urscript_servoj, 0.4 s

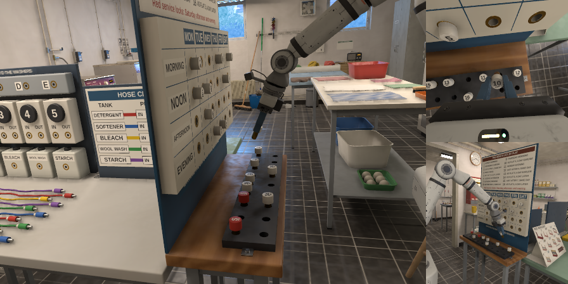R joints 5 19 108 -1 29 -9, 631 -49 999, 40 -4 -92, 7 -99 8, 25. Torso joints 462. Camera 400 917 1249, 36 -89 -28, -93 -36 -7
servoj([0.0810, 0.3334, 1.8888, -0.0236, 0.5095, -0.1488])
rq_move(196)
set_torso([0.462])

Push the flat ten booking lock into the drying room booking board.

servoj([0.0426, 0.1691, 2.0597, -0.0469, 0.1883, -0.0790])
rq_move(254)
